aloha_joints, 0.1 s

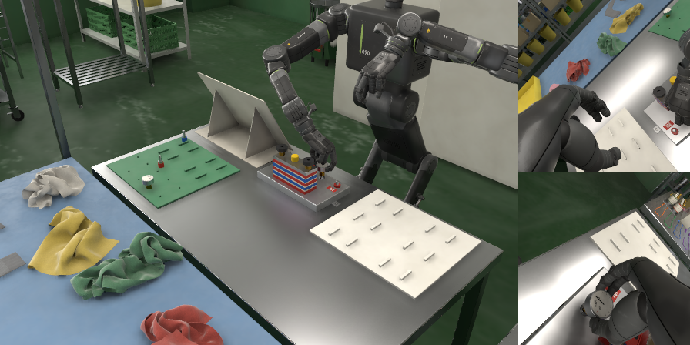R joints 70 11 -93 72 104 -54 -58, 419 83 82, 0 -1 -100, -31 95 0, 33, tips 14 22 124, 24 71 125, 5 70 125, -10 42 56, -22 42 51. L joints 103 68 -78 127 80 -82 50, 399 241 386, 0 0 -100, -98 18 0, 46, tips 15 -16 124, 24 -77 125, 6 -78 125, -10 -40 66, -22 -39 59. Torso joints 380. Base. Camera 1539 1074 968, -55 -65 -52, -76 65 -2
[1.790, 1.192, -1.365, 2.223, 1.397, -1.423, 0.872, 0.48, 0.015, -0.016, 0.124, 0.024, -0.077, 0.125, 0.006, -0.078, 0.125, -0.010, -0.040, 0.066, -0.022, -0.039, 0.059, 1.223, 0.195, -1.626, 1.261, 1.824, -0.942, -1.014, 0.35, 0.014, 0.022, 0.124, 0.024, 0.071, 0.125, 0.005, 0.070, 0.125, -0.010, 0.042, 0.056, -0.022, 0.042, 0.051, 0.380, 0.000, 0.000, 0.000]

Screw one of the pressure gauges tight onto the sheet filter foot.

[1.788, 1.195, -1.366, 2.223, 1.396, -1.421, 0.870, 0.48, 0.015, -0.016, 0.124, 0.024, -0.077, 0.125, 0.006, -0.078, 0.125, -0.010, -0.040, 0.066, -0.021, -0.039, 0.059, 1.264, 0.261, -1.719, 1.422, 1.632, -0.722, -0.557, 0.19, 0.017, 0.038, 0.121, 0.022, 0.062, 0.123, 0.006, 0.063, 0.123, -0.011, 0.042, 0.056, -0.021, 0.042, 0.051, 0.380, 0.000, 0.000, 0.000]
